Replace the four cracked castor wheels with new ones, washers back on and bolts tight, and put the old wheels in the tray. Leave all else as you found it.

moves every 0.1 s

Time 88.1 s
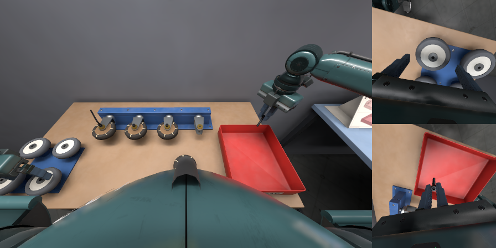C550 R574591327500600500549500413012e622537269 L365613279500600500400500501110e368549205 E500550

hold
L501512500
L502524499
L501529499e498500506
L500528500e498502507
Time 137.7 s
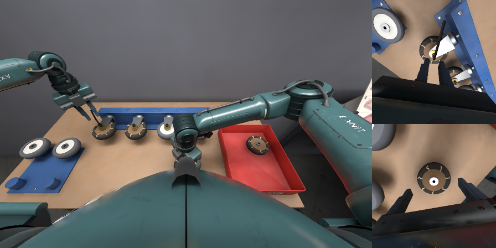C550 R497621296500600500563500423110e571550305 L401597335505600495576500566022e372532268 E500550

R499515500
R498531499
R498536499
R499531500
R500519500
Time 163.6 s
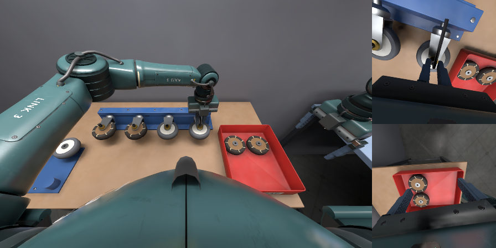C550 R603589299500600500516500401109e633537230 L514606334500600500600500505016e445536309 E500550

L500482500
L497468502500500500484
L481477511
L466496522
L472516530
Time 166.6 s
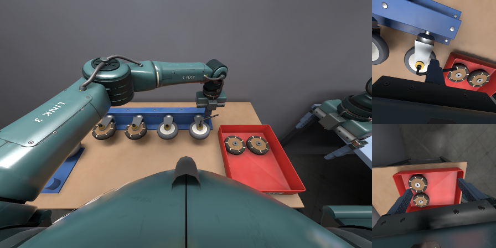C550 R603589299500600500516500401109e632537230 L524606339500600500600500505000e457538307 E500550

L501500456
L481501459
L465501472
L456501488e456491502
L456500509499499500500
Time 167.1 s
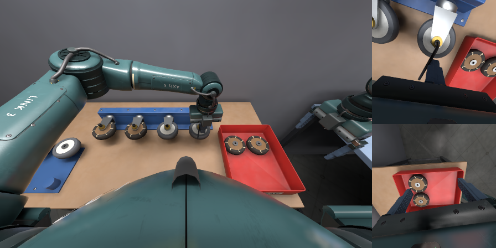C550 R603589299500600500516500401109e633537230 L513606322500600501600500505000e441533309 E500550

L463499526
L479500539
L497500546
L518500541
L533500530
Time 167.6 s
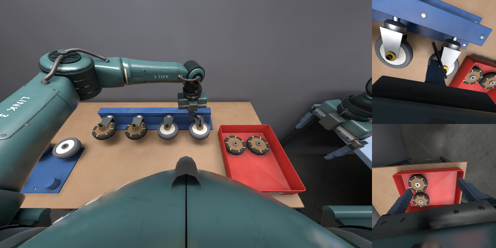C550 R603589299500600500516500401109e633537230 L506606341500600499600500506000e440536309 E500550

L543500511
L546500493
L538500474
L524500461
L502500457
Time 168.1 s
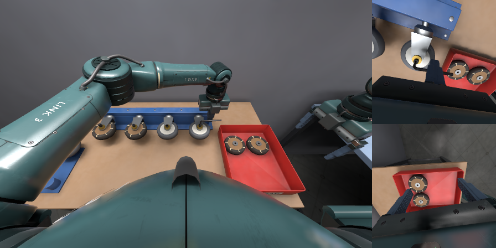C550 R603589299500600500516500401109e632537230 L526606335500600500600500506000e457537307 E500550

L483501459
L467501470
L456501485
L455500507
L462500525
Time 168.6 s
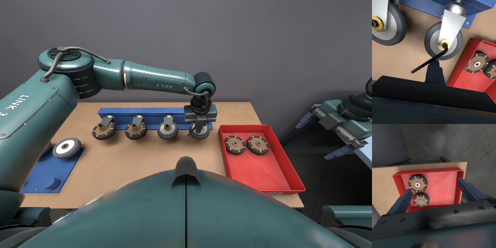C550 R603589299500600500516500401109e633537230 L509606324501600501600499506000e437534309 E500550

L478500538e490498499
L495500545e511503501
L516499542e533506502
L532500532e546509500
L543500514
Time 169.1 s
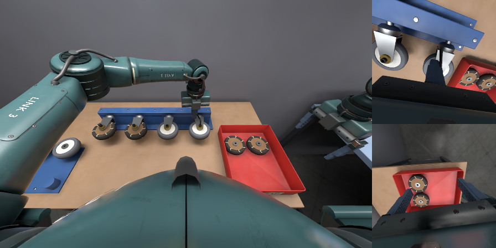C550 R603589299500600500516500401109e633537230 L510606344500600499600500506000e446536309 E500550

L546500495
L539500476
L525501462
L505501455
L486501457
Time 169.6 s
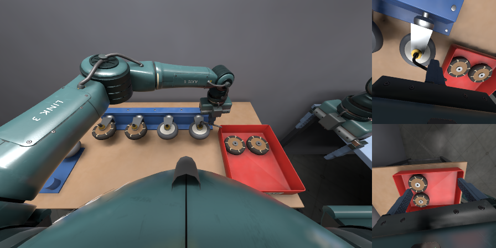C550 R603589299500600500516500401109e632537230 L525607330500600500600500505000e455536307 E500550

L468500469500499500500
L457500483
L453500502
L455501518
L465501532
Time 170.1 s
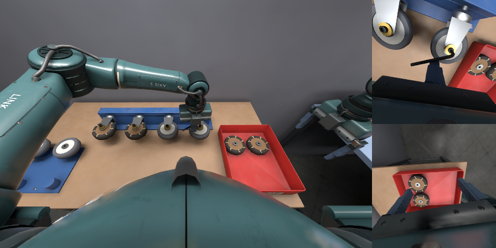C550 R603589299500600500516500401109e633537230 L504607326500600501600500506000e433533308 E500550

L479500541
L494499543
L506500539
L514500531
L519499524
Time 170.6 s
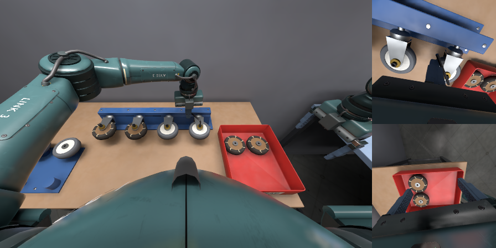C550 R603589299500600500516500401109e633537230 L502607345500600499600500506000e439536309 E500550

L520499519
L519499515
L518499512
L517499509
L513498507
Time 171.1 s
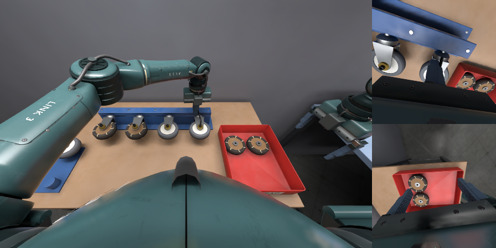C550 R603589300500600500516500401109e633537231 L510607350498600498600502506000e451538309 E500550

hold
hold
hold
R481502508500502500460 L494496500
R461504515500504500460 L483491492
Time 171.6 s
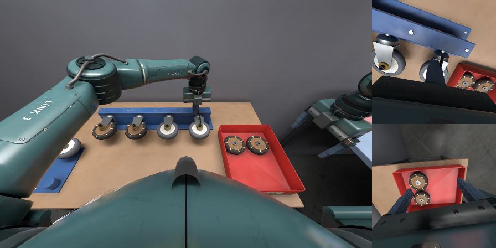C550 R597590302500600500514500401102e632537233 L508606349499600500600501506000e449538308 E500550

R451504518500504500460 L488482480
R451502517500505500460 L496474471500499499500e478477499
R453503515500505500460e488494545 L482478474500494500500
R453504516500505500460e485492546 L460488482500488500500
R451502517501505500460 L446496486499485500500
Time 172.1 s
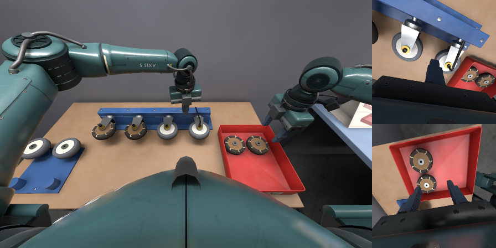C550 R571592311501600500505500400057e627534257 L495596338500600501598500518000e430528308 E500550

R452502517500505500500 L445499486499485500500
R452503517500505501500 L446499486499484500500
R452503516500506501500 L446499486499484500500
R452503516500506500500 L445500486499485500500
R452503517501505500500e464496538 L445500486500485500500
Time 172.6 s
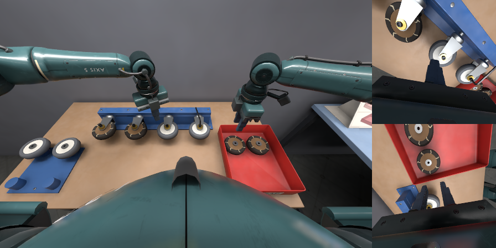C550 R545593320501600499494499400031e612534282 L466596330501600500589499545000e402526298 E500550

R452503517501505501500 L446499487500485500500
R453503516500505501500 L450499487499483500500
R452503516500505500500 L469500492499469500500e480497481
R453503517500505500500 L490500498499453501500
R453503517501505501500 L500500500499446500500
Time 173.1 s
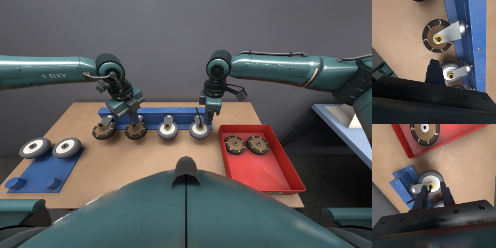C550 R519595329501600499485499401031e590533299 L449595326500600500548500588000e387525286 E500550

R456503516501504501500 L501500500499444500500
R471502509500503500500 L500500500499444500500
R490501503500501500500 L500500500500444500500e502496501
L501500500500445500500
L501499500500445499500
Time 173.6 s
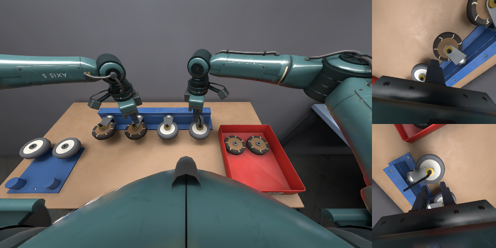C550 R509596333500600500482500402031e578535304 L449595326500600500449500586000e387525286 E500550

L500500500499445499500
L500500500499444499500e501496500
L500500500499444500500
L500500500500448500500
L500500500500468500500
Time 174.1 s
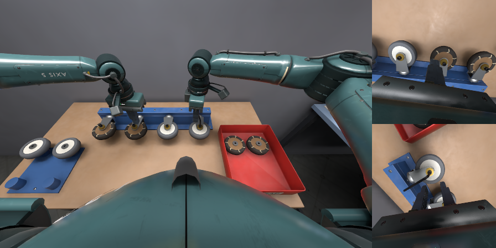C550 R509596333500600500482500402031e578535304 L449596326500600500400500505000e387524286 E500550

L500500500500488500500
hold
hold
hold
B500501500
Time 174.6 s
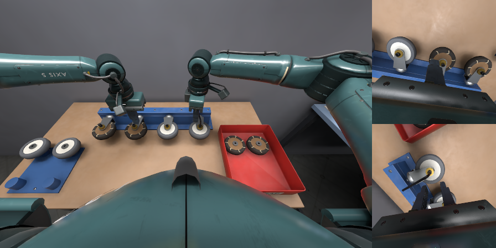C550 R509596333500600500482500402031e578535304 L449596326500600500400500501000e387524286 E500550

B500503500
B500507500
B500512500
B500517500
B500521500
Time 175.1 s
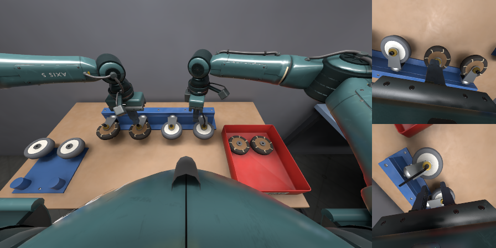C550 R509596333500600500482500402031e579535304 L449595326500600500400500501000e388524286 E500550

B500524500
B500527500
B500530501
B501533501
B501535500
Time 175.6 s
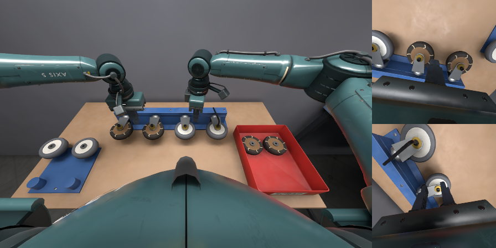C550 R509596333500600500482500402031e580535304 L449595326500600500400500501000e389524286 E500550

B501536500
B500537500
B500537500
B500537500
B501537501
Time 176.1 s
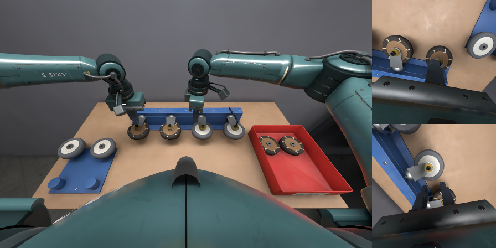C550 R509596333500600500482500402031e580535304 L449596326500600500400500501000e389524286 E500550

B501536501
B500534500
B500532500
B500529500
B500525500
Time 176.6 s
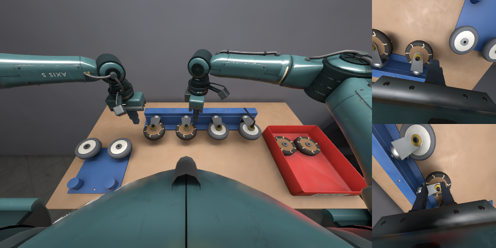C550 R509596333500600500482500402031e580535304 L449596326500600500400500501000e389524286 E500550

B500522500
B501519500
B501515500
B500511501
B500506501
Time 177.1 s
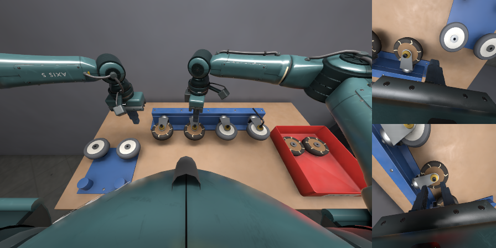C550 R509596333500600500482500402031e579535304 L449596326500600500400500501000e388524286 E500550

hold
hold
hold
hold
hold
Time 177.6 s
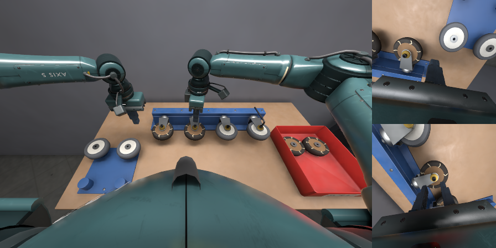C550 R509596333500600500482500402031e578535304 L449596326500600500400500501000e387524286 E500550

hold
hold
hold
R499511500
R499522500
